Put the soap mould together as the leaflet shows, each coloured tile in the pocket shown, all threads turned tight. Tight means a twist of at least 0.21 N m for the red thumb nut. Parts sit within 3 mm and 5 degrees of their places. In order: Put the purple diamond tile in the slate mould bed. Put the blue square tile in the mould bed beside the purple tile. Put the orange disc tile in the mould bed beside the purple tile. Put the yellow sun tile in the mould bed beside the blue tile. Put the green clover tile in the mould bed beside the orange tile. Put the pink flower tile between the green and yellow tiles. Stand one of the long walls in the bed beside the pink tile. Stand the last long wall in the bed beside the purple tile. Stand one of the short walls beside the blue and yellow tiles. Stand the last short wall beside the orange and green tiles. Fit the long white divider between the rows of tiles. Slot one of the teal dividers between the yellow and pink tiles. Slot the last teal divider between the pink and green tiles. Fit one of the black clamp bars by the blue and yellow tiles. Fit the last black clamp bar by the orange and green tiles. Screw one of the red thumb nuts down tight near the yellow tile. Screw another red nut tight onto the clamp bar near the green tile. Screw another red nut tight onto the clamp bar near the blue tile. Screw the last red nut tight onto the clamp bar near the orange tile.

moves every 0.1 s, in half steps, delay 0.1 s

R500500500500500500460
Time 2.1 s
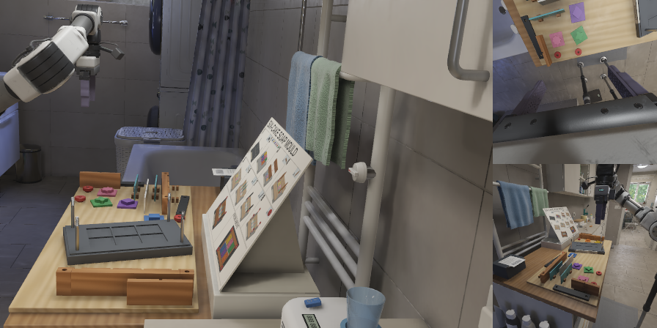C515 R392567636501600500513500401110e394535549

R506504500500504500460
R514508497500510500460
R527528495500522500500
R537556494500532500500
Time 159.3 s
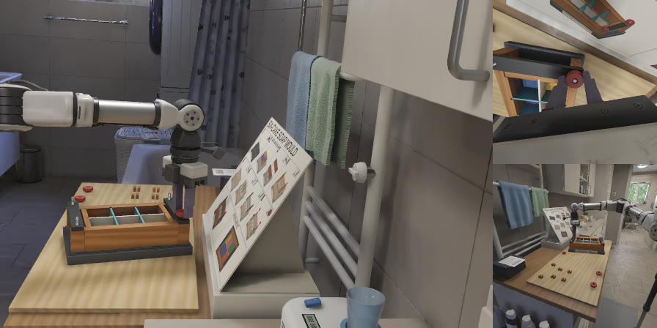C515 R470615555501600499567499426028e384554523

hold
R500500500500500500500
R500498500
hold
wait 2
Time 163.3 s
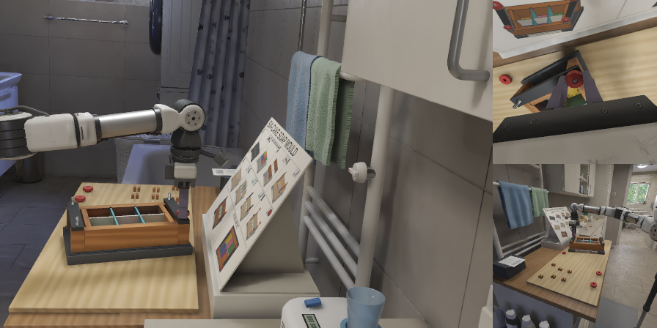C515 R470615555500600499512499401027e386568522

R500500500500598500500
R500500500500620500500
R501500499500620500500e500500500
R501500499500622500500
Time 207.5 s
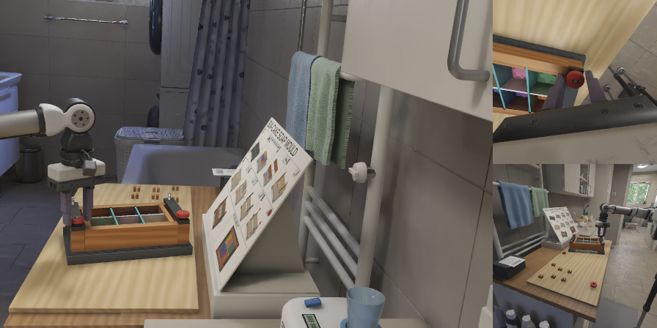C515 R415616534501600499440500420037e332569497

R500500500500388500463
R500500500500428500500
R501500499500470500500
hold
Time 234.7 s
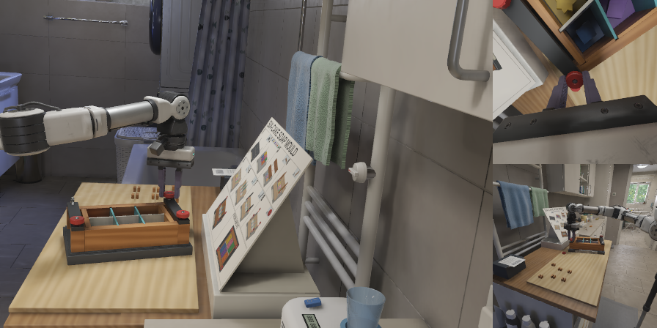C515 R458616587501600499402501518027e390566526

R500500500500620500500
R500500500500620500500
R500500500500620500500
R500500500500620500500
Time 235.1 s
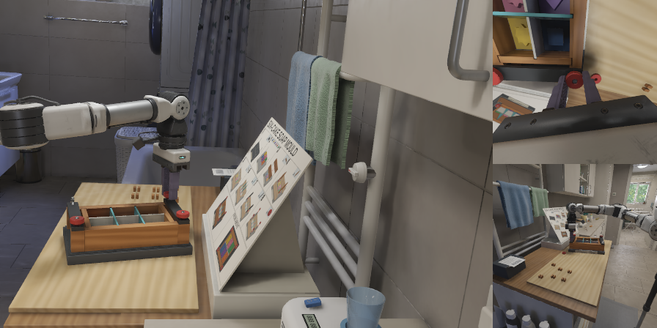C515 R458616587501600500449501586027e390563527

R500500500500620500500
R500500500500620500500e499492501
R500500500500622500500
R500500500500622500500
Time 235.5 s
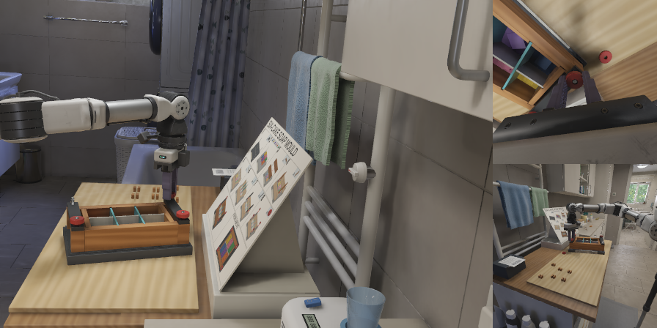C515 R458616587501600499533500595027e389560527

R500500500500620500500
R500500500500620500500
R500500500500620500500
R500500500500620500500
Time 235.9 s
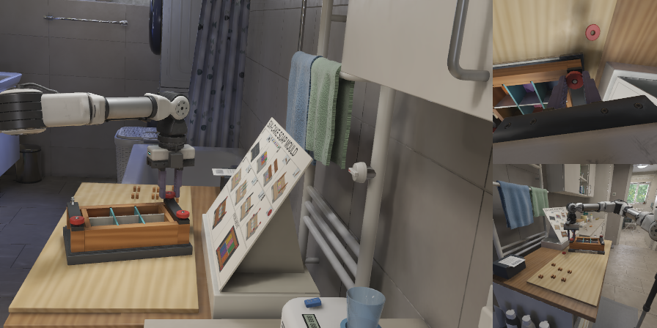C515 R458616587501600499593499536027e389556527

R500502500500620500500
R500502500500612500510e499486504
R500502500500572500500
R500500500500530500500
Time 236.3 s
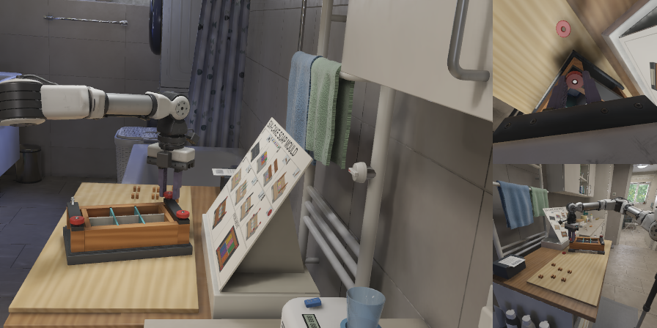C515 R458616587501600499591499458027e388552529

hold
hold
hold
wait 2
R500500500500452500500
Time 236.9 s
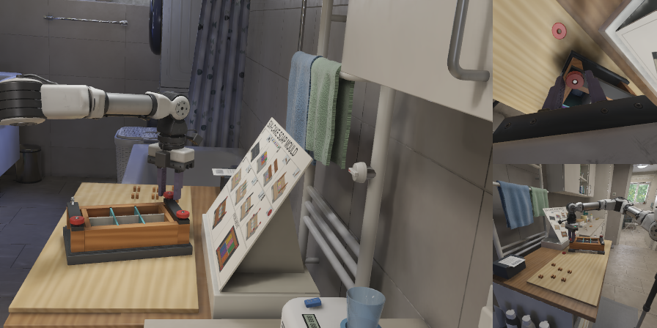C515 R458616587501600499588499453037e388552529

R500500500500404500500
R500500500500380500500
R500500500500380500500
R500500500500380500500
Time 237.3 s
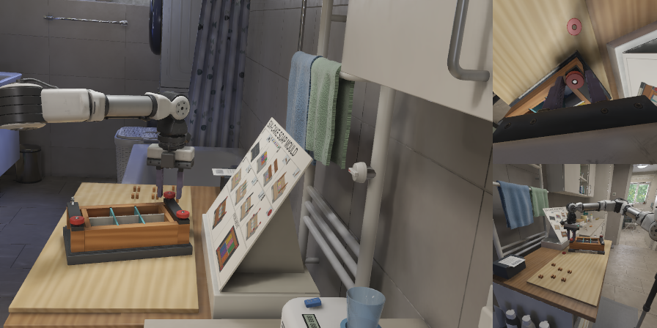C515 R458616587501600499600499505037e389554528

R500500500500380500500
R500500500500380500500
R500500500500380500500
R500500500500380500500
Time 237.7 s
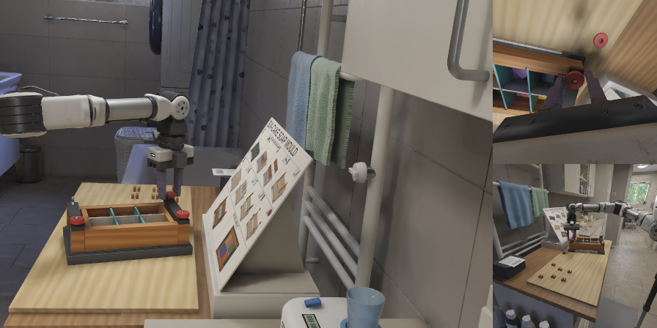C515 R458616587501600499561500579037e389558527

R500500500500380500500
R500502500500380500500
R500500500500380500500
R500500500500380500500
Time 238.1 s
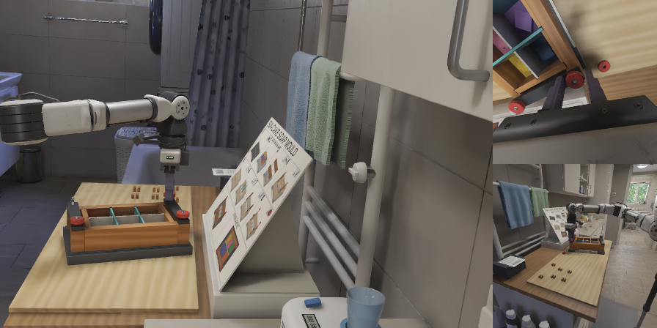C515 R458616587501600499480501598037e390562527

R500500500500380500500
R500500500500378500500
R500500500500378500500
R500500500500380500500
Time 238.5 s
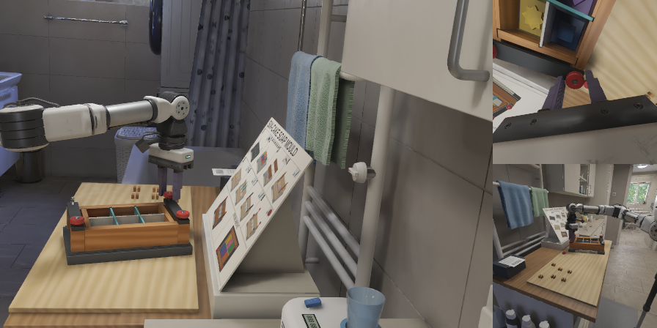C515 R458616587501600499412501548037e390564526

R500500500500380500500
R500500500500380500500
R500500500500380500500
R500500500500380500500
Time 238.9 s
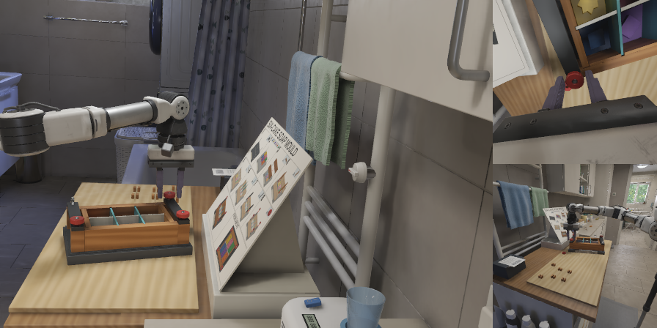C515 R458616587501600499407501464037e390567526

R500500500500380500500
R500500500500380500500
R500500500499380501500
R500500500499380501500
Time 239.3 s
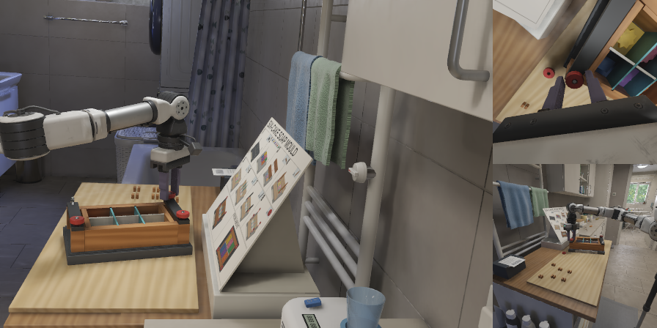C515 R458616587501600500466500406037e390568526

R500500500500388500463
R500500500500428500500
R500500500500472500500
hold
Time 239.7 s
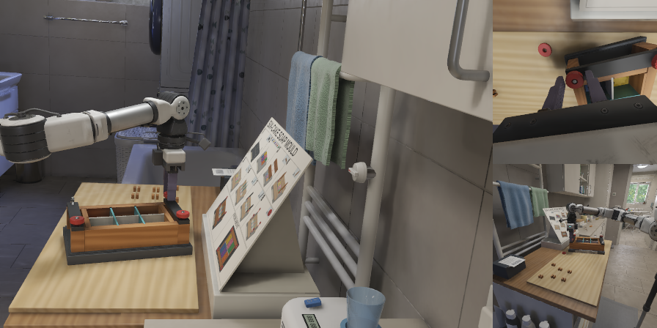C515 R458616587501600499538499408037e391570526

hold
hold
hold
hold
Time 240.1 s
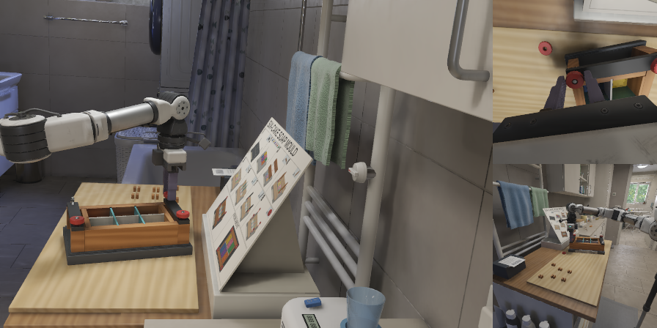C515 R458616587501600499540499408029e391570526

hold
hold
R500500500500548500500
R500500500500596500500e500500500
R500500500500618500500
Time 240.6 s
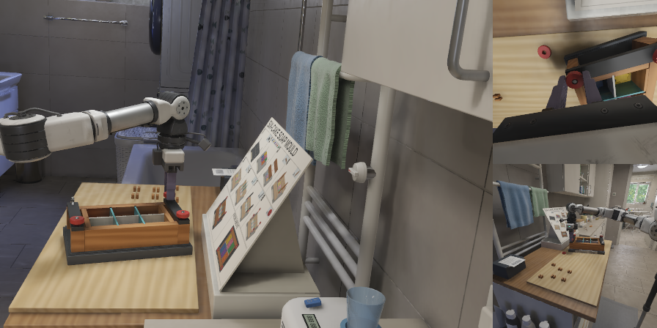C515 R458616587501600499519499402028e391569526

R500500500500618500500
R500500500500620500500
R500500500500620500500
R500500500500620500500e499498499
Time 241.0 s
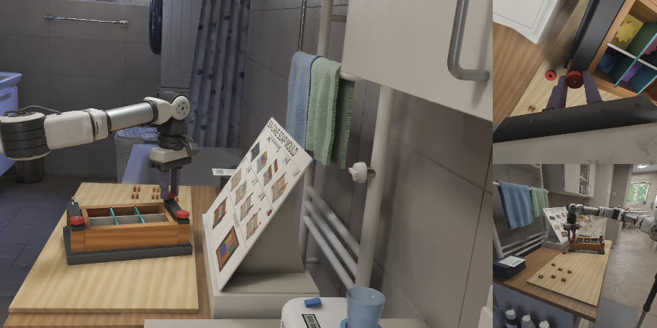C515 R458616587501600500438500422028e391568526

R500500500499620499500
R500500500500622500500
R500500500500622500500
R500500500500620500500
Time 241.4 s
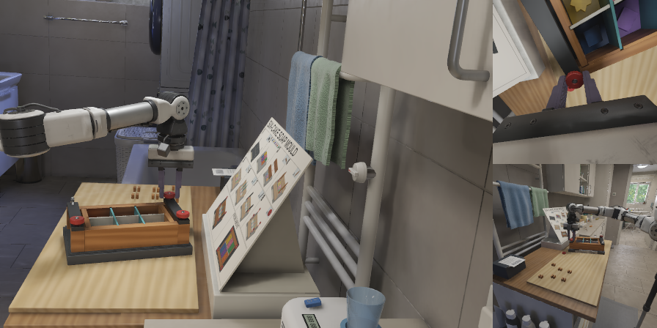C515 R458616587501600500400501496028e390567526

R500500500500620500500
R500500500500620500500
R500500500500620500500
R500500500500620500500e499490501
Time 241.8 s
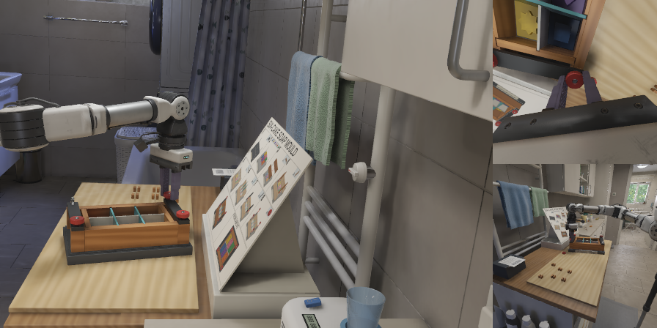C515 R458616587501600500432501573028e390564526

R500500500500620500500
R500500500500620500500
R500500500500620500500
R500500500500620500500
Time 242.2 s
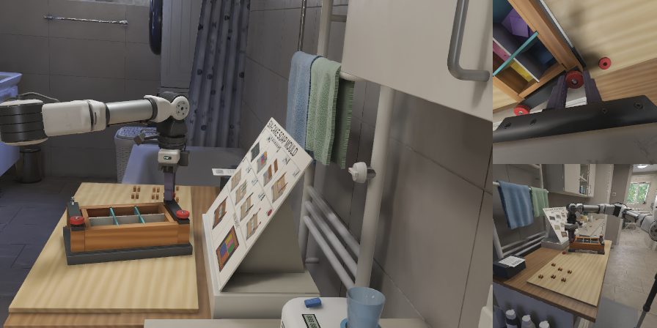C515 R458616587501600499512500599028e390561527

R500500500500622500500e499488501
R500500500500622500500
R500500500500620500500
R500502500500620500500
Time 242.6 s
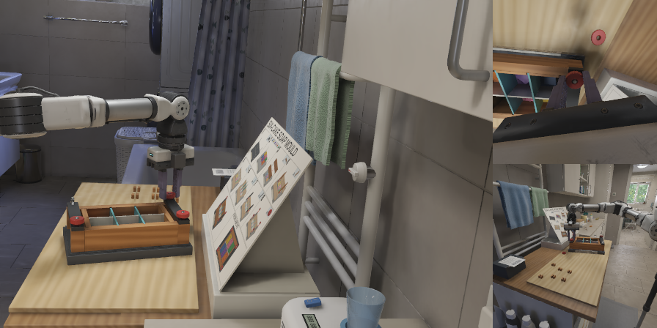C515 R458616587501600499583499555028e389558527

R500502500500620500500
R500502500500620500500
R500502500500612500510
R500502500500572500509e499494501
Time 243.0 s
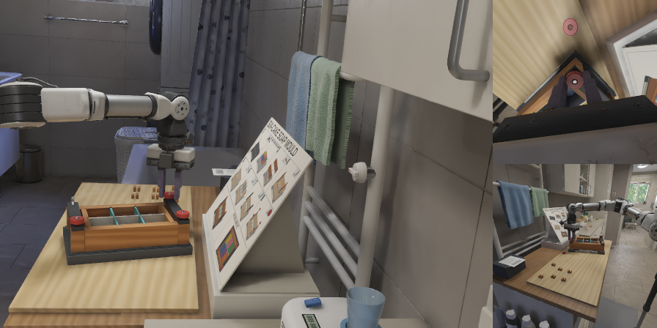C515 R458616587501600499596499473028e388553528

R500502500500530500500
hold
hold
R500498500
hold
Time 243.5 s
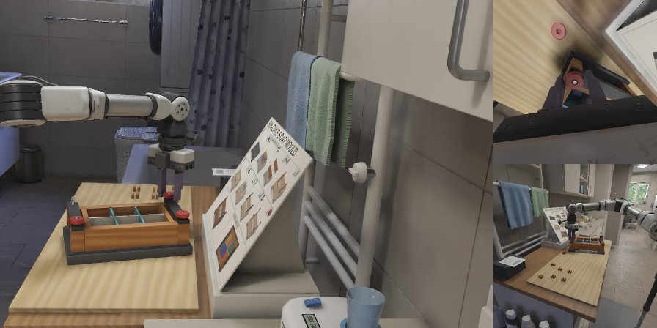C515 R458616587501600499588499452037e388552528

hold
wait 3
R500500500500452500500
R500500500500404500500
R500500500500380500500
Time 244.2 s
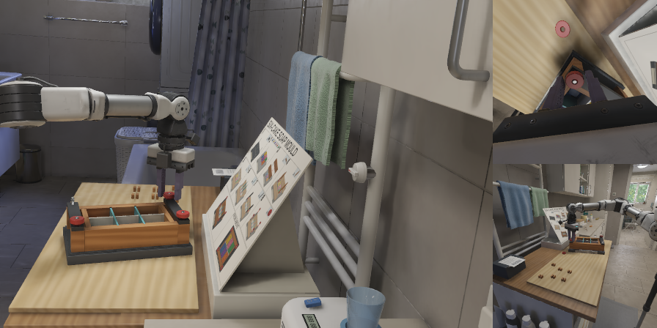C515 R458616587501600499596499473037e388553528

R500500500500380500500
R500500500500380500500
R500500500500380500500
R500500500500380500500
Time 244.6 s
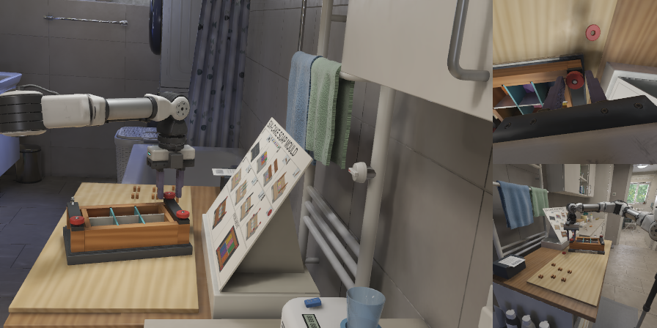C515 R458616587501600499583500556037e389557527

R500500500500380500500
R500500500500380500500
R500500500500380500500
R500500500500380500500
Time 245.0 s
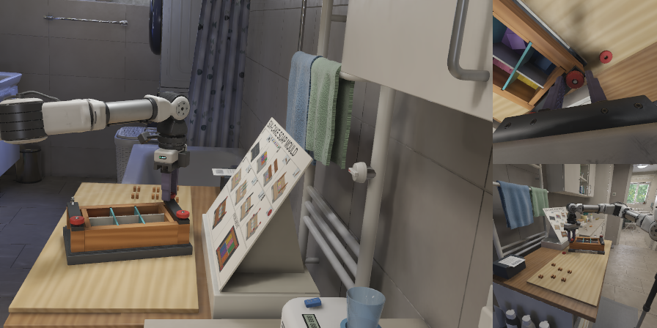C515 R458616587501600499512501599037e389561527

R500500500500380500500
R500500500500380500500
R500502500500380500500
R500500500500378500500
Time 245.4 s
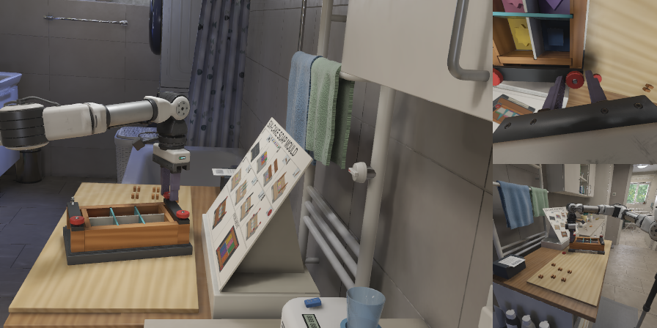C515 R458616587501600499432501574037e390563527

R500500500500378500500
R500500500500380500500
R500500500500380500500
R500500500500380500500
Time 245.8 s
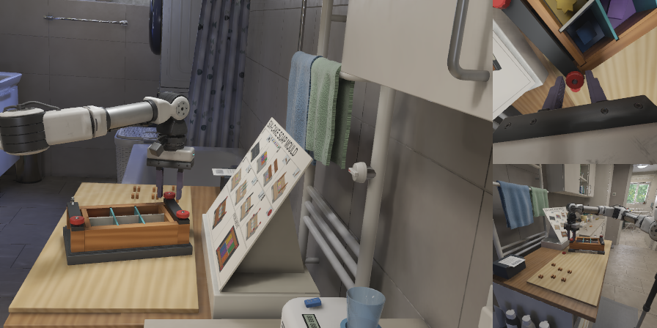C515 R458616587501600499400501496037e390566526

R500500500500380500500
R500500500500380500500
R500500500500380500500
R500500500500380500500
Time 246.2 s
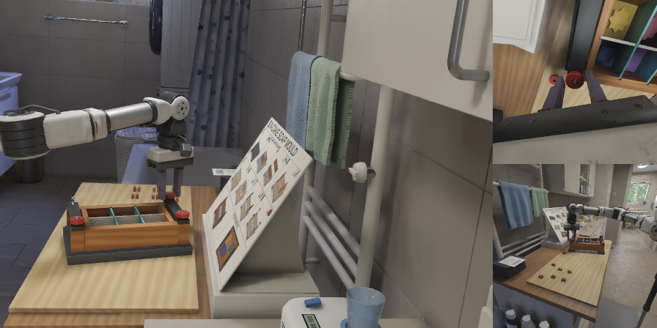C515 R458616587501600500438500421037e390568526

R500500500500380500500
R500500500499380501500
R500500500499388501463
R500500500500428500500
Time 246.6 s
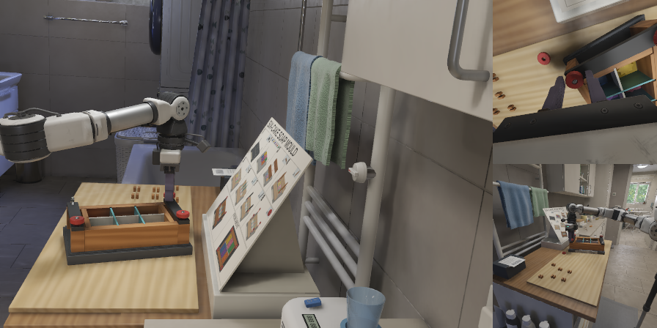C515 R458616587501600499519499402037e391569526

R500500500500472500500
hold
R500500500500500500500
hold
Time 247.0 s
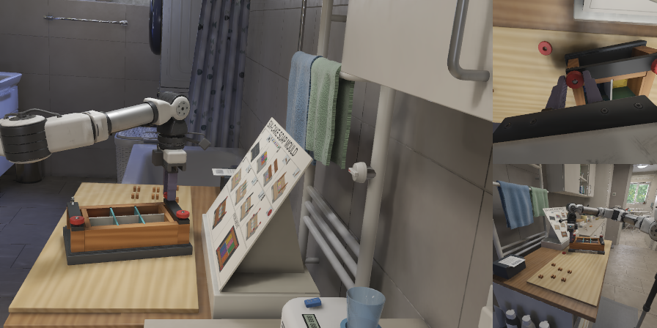C515 R458616587501600499540499408029e391570526

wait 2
R500500500500548500500
R500500500500596500500e499500499
R500500500500618500500
R501500499500620500500
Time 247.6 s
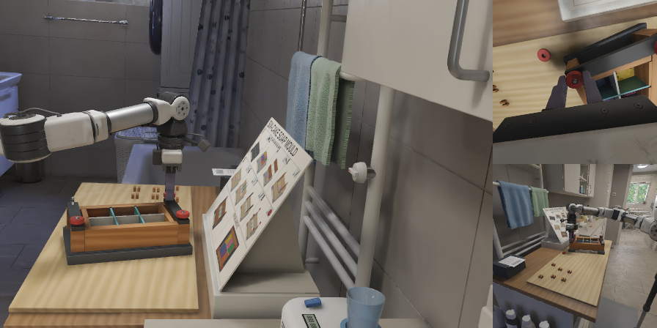C515 R458616587501600499508499400028e391570526

R501500499500620500500
R501500499500620500500
R500500500500620500500e499498499
R500500500499622499500
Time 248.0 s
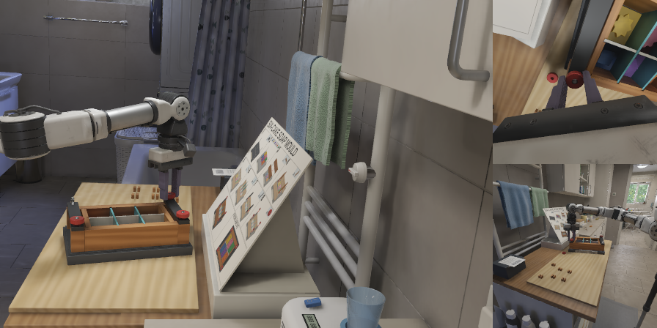C515 R458616587501600500430500428028e391568526

R500500500499622499500
R501500499500620500500
R501500499500620500500
R500500500500620500500
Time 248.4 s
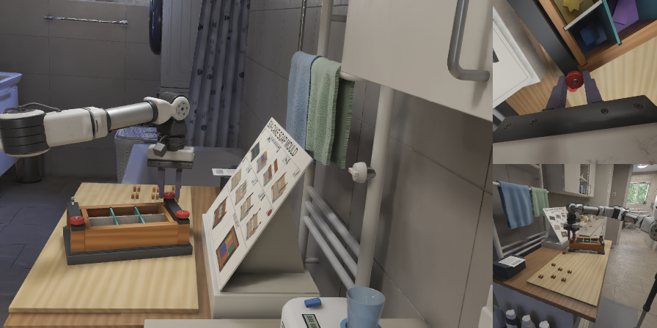C515 R458616587501600499400501507028e390566526

R500500500500620500500
R500500500500620500500
R500500500500620500500e497490500
R500500500500620500500
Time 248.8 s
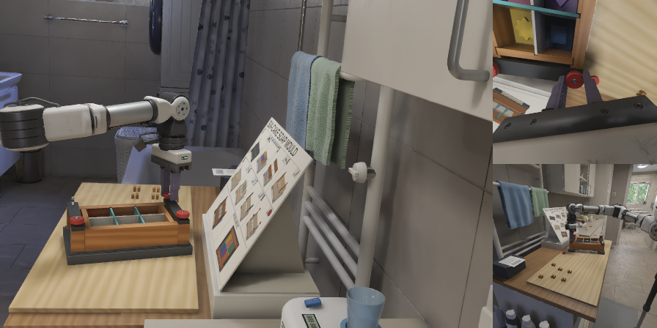C515 R458616587501600500440501580028e390563526

R500500500500620500500
R500500500500620500500
R500502500500622500500e499490501
R500502500500622500500
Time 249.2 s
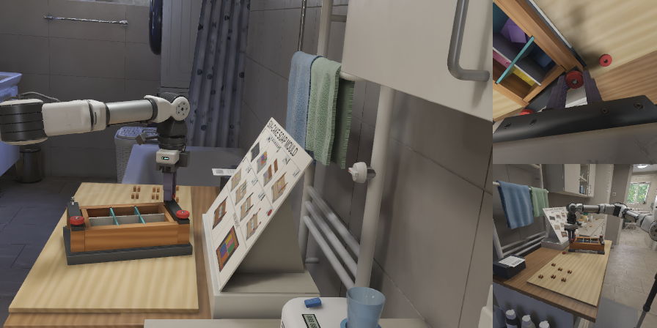C515 R458616587501600500522500598028e389561527

R500502500500620500500
R500502500500620500500
R500502500500620500500
R500502500500620500500e497484503
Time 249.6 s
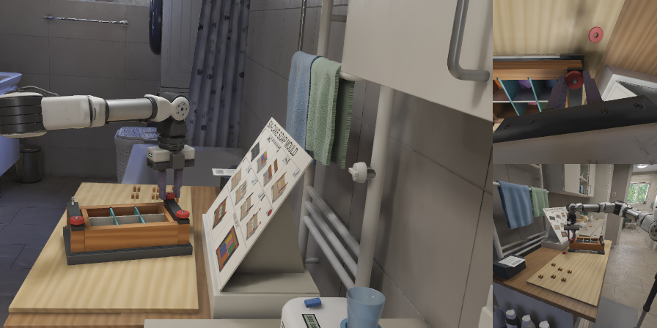C515 R458616587501600499589499546028e389557527

R500502500500620500500
R500502500500612500510
R500502500500572500508
R500502500500530500500
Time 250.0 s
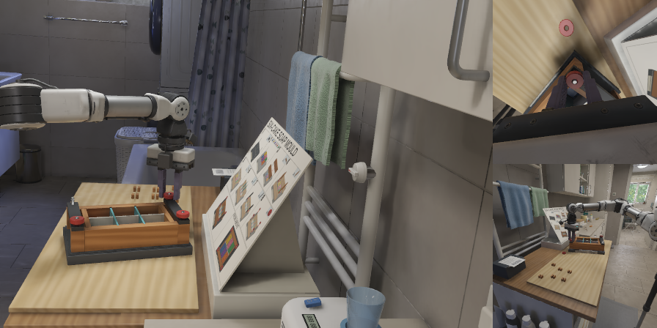C515 R458616587501600499593499465028e388553528

hold
hold
hold
R500498500500452500500
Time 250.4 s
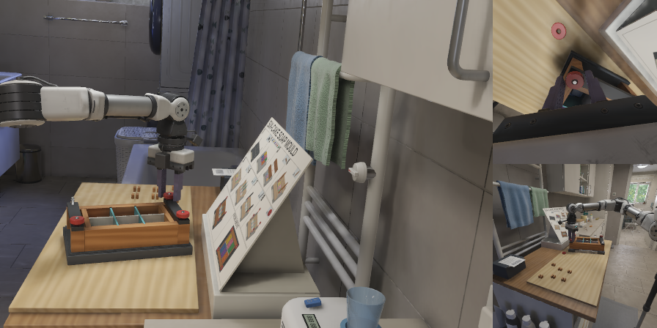C515 R458617587501600499588499452036e388553528

R500498500500404500500
R500500500500382500500
R500500500500382500500
R500500500500382500500
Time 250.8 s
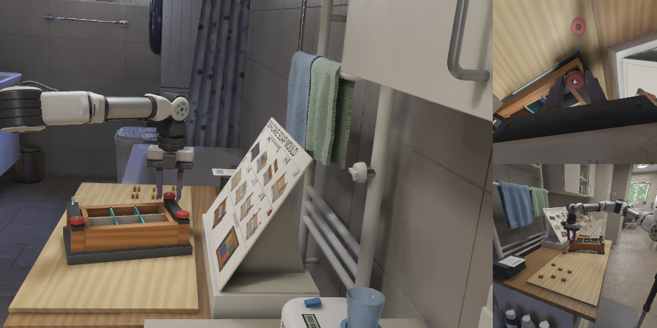C515 R458616587501600499599499515036e389555528

R500500500500382500500
R500500500500380500500
R501500501500380500500
R500500500500382500500
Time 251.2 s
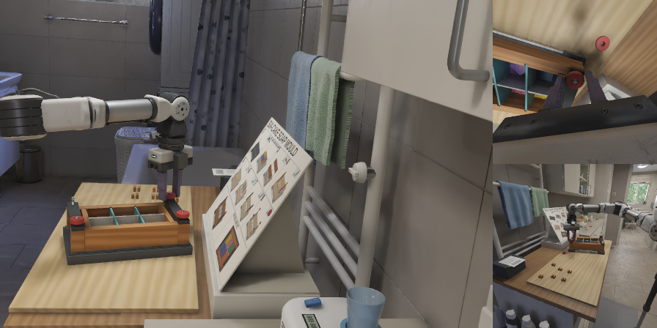C515 R458616587501600500554500584036e389559527

R500500500500382500500
R500500500500382500500
R500500500500382500500
R500500500500382500500
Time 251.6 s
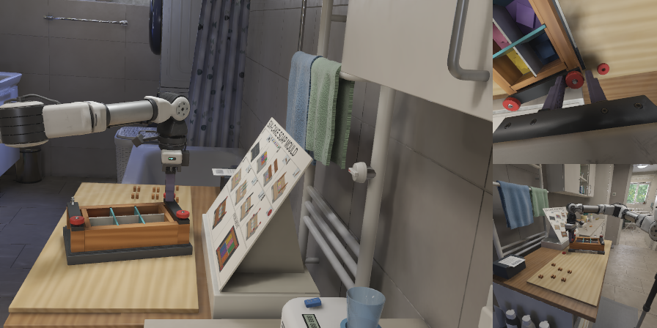C515 R458616587501600499472501596036e390562527

R500502500500380500500
R500502500500380500500
R500500500500382500500
R500498500500382500500
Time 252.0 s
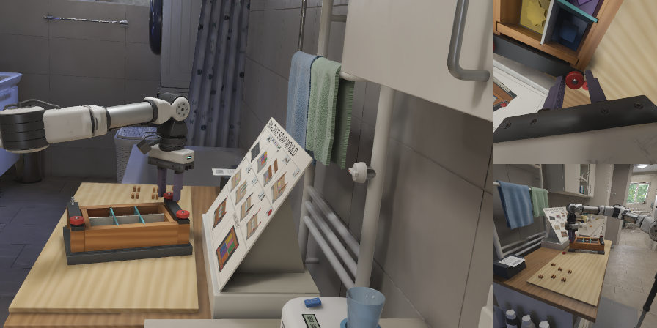C515 R458617587501600499409501542036e390565527

R500500500500382500500
R500500500500382500500
R500500500500388500463
R500500500500428500500
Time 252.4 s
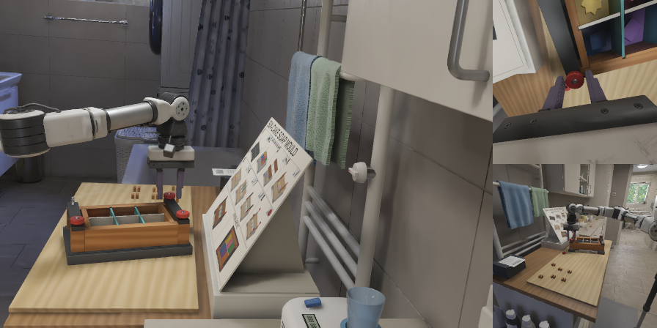C515 R458616587501600499408501460036e390567526

R500500500500472500500
hold
hold
hold
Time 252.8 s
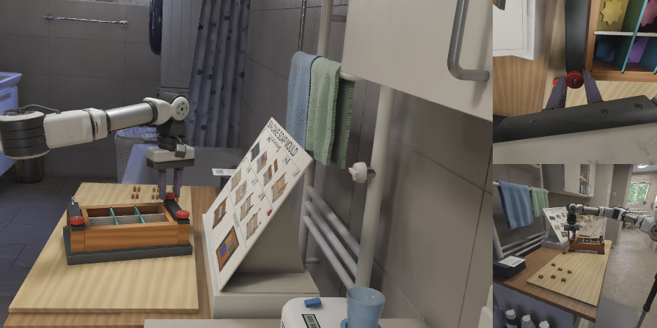C515 R458616587501600499419501441029e390568526

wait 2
R500500500500548500500
R500500500500594500500e500500500
R500500500500616500500
R500500500500618500500
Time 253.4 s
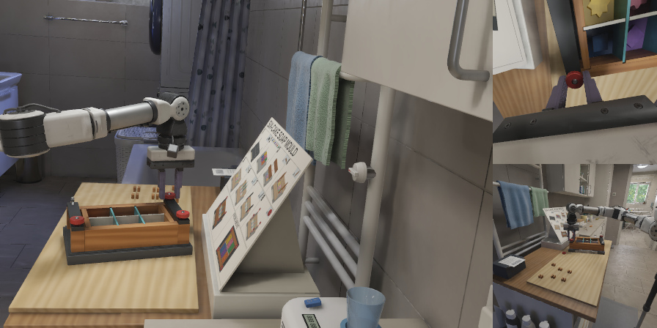C515 R458616587501600499405501470028e390567526

R500500500500620500500
R500500500500620500500
R500500500500618500500
R500500500500618500500
